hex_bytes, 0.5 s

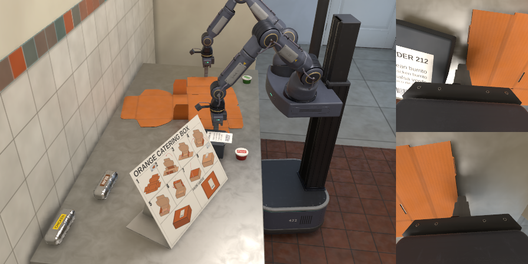R 66 1009 2154, 0 100 1, -5 -1 100, 0. L 100 1011 1524, 0 100 -1, -6 1 100, 0. Base. Camera 1046, 1 55 83, 100 -2 0

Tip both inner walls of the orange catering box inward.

7FC70E664800800800FFF8018F766580B7FF815FFF800800800
